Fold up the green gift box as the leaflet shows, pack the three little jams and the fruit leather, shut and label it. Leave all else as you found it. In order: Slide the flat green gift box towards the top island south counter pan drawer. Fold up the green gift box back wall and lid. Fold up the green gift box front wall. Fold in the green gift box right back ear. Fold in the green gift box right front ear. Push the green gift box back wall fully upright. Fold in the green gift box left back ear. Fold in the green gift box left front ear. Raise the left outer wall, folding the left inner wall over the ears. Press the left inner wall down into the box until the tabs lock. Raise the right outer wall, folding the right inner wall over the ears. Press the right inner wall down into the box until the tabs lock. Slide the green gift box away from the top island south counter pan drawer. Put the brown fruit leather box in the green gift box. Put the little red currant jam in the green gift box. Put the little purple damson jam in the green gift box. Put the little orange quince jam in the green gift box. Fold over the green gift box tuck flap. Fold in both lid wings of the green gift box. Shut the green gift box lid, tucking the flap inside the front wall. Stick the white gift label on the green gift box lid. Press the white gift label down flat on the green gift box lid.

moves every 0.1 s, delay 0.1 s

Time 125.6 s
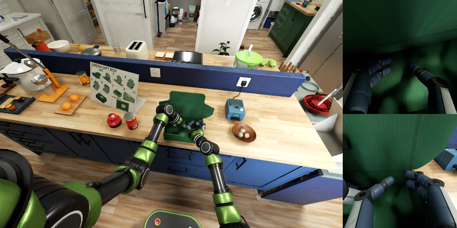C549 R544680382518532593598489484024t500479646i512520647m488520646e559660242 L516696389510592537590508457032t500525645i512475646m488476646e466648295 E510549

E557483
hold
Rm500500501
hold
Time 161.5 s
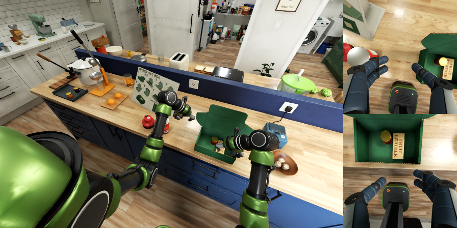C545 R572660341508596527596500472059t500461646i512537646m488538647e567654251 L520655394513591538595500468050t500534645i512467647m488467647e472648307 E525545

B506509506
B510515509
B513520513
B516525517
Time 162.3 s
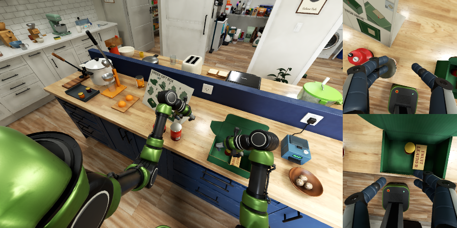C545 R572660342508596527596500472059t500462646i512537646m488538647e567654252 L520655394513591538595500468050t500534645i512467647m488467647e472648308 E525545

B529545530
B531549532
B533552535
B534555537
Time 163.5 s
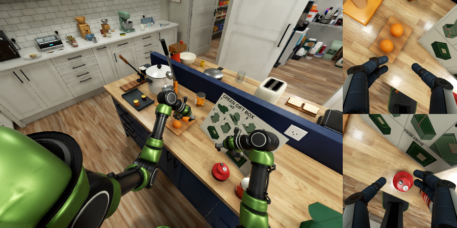C545 R572661341508596526596500472059t500462646i512537646m488538647e566654251 L520655393513592538595500468050t500534645i512467647m488467647e472648307 E525545

B538560540
B537559539
B536558538
B535556537
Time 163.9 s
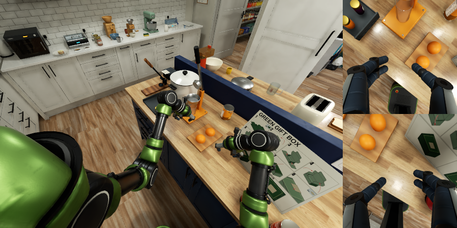C545 R572660341508596526596500472059t500461646i512537646m488538647e567654251 L520655393513592538595500468050t500534645i512467647m488467647e472648307 E525545

B533553536
B532549534
B530546531
B528543529
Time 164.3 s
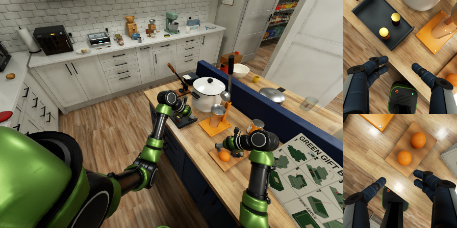C545 R572660341508596526596500472059t500461646i512537646m488538647e567654250 L520655393513592538595500467050t500534645i512467647m488467647e473648306 E525545

B525539526
B522535523
B520531521
B517526518
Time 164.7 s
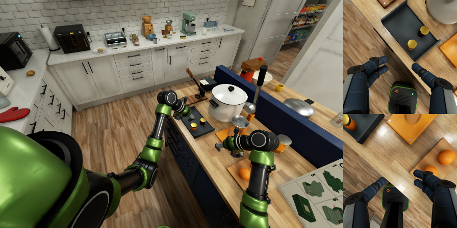C545 R572660341508596526596500472059t500462646i512537646m488538647e567654250 L520655393513592538595500467050t500534645i512467647m488467647e473648306 E525545

B514521514
B511516511
B508511508
B504506505
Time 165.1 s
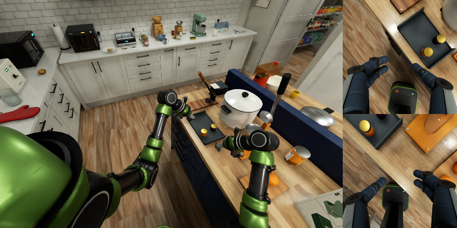C545 R572660341508596526596500472059t500461646i512537646m488538647e567654250 L520655393513592538595500467050t500534645i512467647m488467647e473648306 E525545

hold
hold
hold
hold
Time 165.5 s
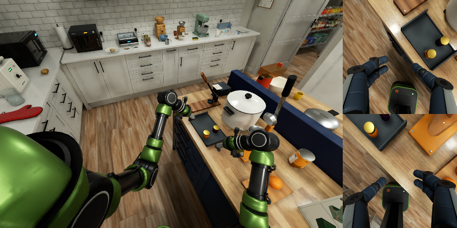C545 R572660341508596527596500472059t500461646i512537646m488538647e567654251 L520655393513591538595500467050t500534645i512467647m488467647e473648307 E525545

hold
hold
hold
hold
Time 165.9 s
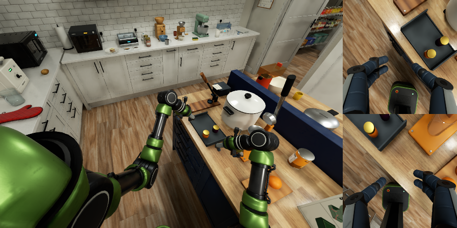C545 R572660341508596526596500472059t500462646i512537646m488538647e567654251 L520655394513591538595500468050t500534645i512467647m488467647e472648307 E525545

hold
R495504518499500500500t500493500i500507500m500506500 L508511516500502500500t500507500i500493500m500493500
R491509539497500501500t500489500i500511500m500510500 L517523534500505500500t500515500i500485500m500485500
R487512555496500501500t500491500 L523533548500507500500
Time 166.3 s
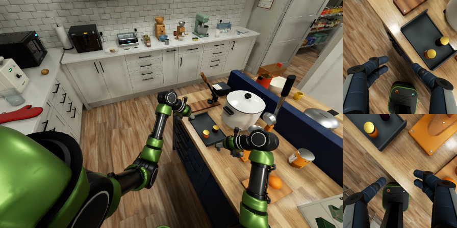C545 R572661343508596526596500472061t500460646i512538646m488539647e567654253 L521656395513591538594500467052t500535645i512466647m488466647e473648308 E525545

R486514560496500501500 L525535552501507500500
R485513560497500501500 L525536552501507500500
R485513559497500501500 L524532548501507500500
R485512558497500501500m500501500 L517522532
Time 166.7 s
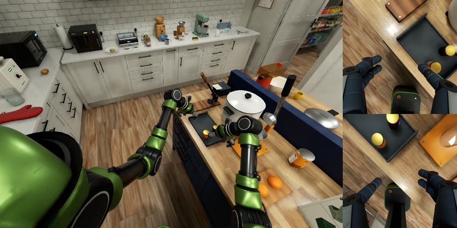C545 R567666361507598521596500472079t500451646i512547646m488547647e567646266 L528668411516592537592500460079t500549645i512453647m488453647e477639318 E525545

R486512558497500502500 L509510516
R485512559497499502500
R486512556497500501500
R490508539
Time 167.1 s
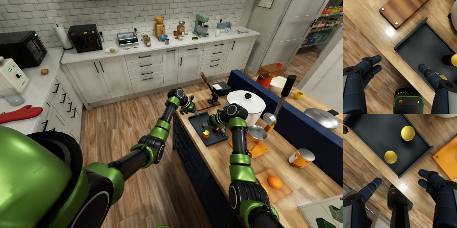C545 R562670382505599516596500472079t500451646i512547646m488548647e566633283 L533673420517592536590500456079t500549645i512453647m488453647e479632325 E525545

R495504520500500500500
hold
hold
hold
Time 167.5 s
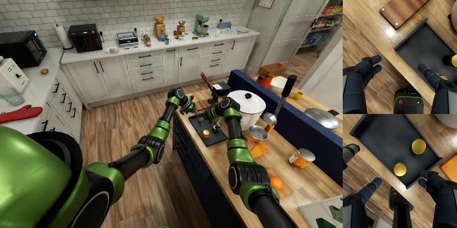C545 R559673392505599514596499472079t500451646i512547646m488548647e565622292 L533673420518591536590500456079t500549645i512453647m488453647e479632325 E525545

hold
R500499498
R500501498t500504500i500495500m500496500
R501512499t500505500i500494500m500495500
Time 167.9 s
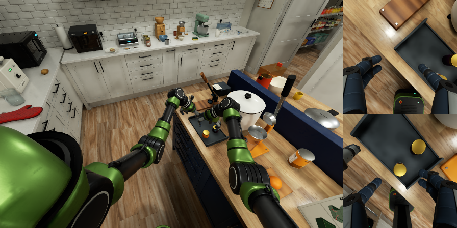C545 R559673392505599515596500472079t500451646i512547646m488548647e565622292 L533673420518591537590500456079t500549645i512453647m488453647e479632326 E525545

R502524499t500505500m500495500
R502532500t500505500i500495500m500495500
R502534500t500505500i500495500m500495500
R502529500t500505500i500495500m500495500
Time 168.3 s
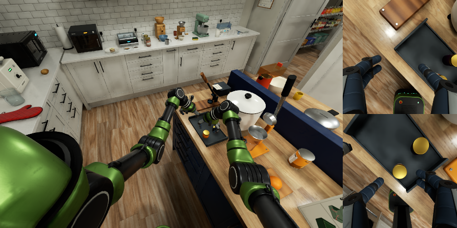C545 R559679392505599515596500472068t500457646i512542646m488543647e565621292 L533673420518591537590500456079t500549645i512453647m488453647e479632325 E525545

R501523500t500505500i500495500m500495500
R501518499t500505500i500495500m500495500
R500515499t500505500i500495500m500495500
R500509499t500505500i500495500m500495500
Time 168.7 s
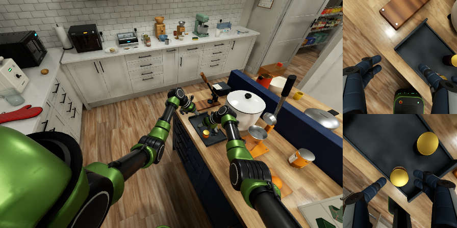C545 R560688393505599515596500472056t500463646i512536646m488537647e566618294 L533673420518591537590500456079t500549645i512453647m488453647e479632325 E525545

R500504498t500505500i500495500m500495500
Rt500505500i500495500m500495500
Rt500505500i500495500m500495500
Rt500505500i500495500m500495500
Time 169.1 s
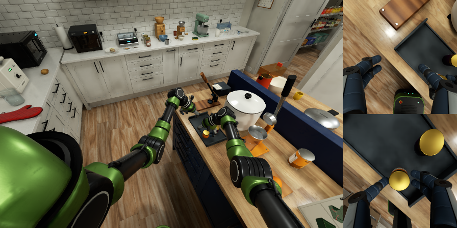C545 R560691393505599515596500472045t500469646i512530646m488531647e566616295 L533673420518591537590500456079t500549645i512453647m488453647e479632325 E525545

Rt500501500i500495500m500495500
Rt500499500i500495500m500495500
Ri500501500m500495500
Rm500494500
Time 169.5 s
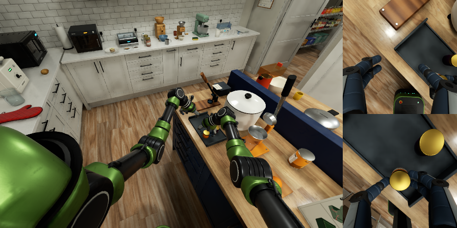C545 R560691393505599515596500472038t500470646i512526647m488526647e566617295 L533673420518591537590500456079t500549645i512453647m488453647e479632325 E525545

Rt500503499i500498499m500499499
Rt500507498i500495499m500497499
R500497497t500509498i500494499
R500490497t500506499i500496500m500496499
